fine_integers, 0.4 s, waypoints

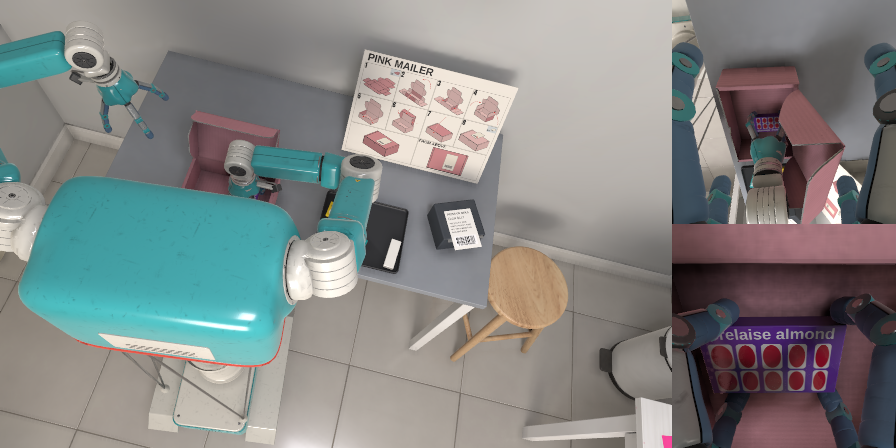R 348 -48 16, 1 0 -100, -64 77 -1, 81, tips 0 -47 123, 49 0 123, 0 47 123, -48 0 123. L 393 197 285, 6 -19 -98, 78 63 -7, 126, tips 0 72 123, 73 0 123, 0 -73 123, -73 0 123. Base. Camera -271 -241 1256, 43 -5 -90, 11 -99 10
34810,-4790,1577,-10673,29458,-57,8060,0,-4743,12320,4852,0,12313,0,4657,12309,-4779,0,12324,39315,19728,28450,12835,27110,-2184,12610,0,7233,12278,7261,0,12292,0,-7291,12316,-7257,0,12276,0,0,0

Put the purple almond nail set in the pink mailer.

34821,-4798,1576,-10666,29455,-65,9469,0,-5449,12323,5377,0,12324,0,5405,12311,-5290,0,12324,39314,19723,28451,12836,27107,-2183,12610,0,7234,12275,7184,0,12296,0,-7205,12307,-7219,0,12279,-1,0,0
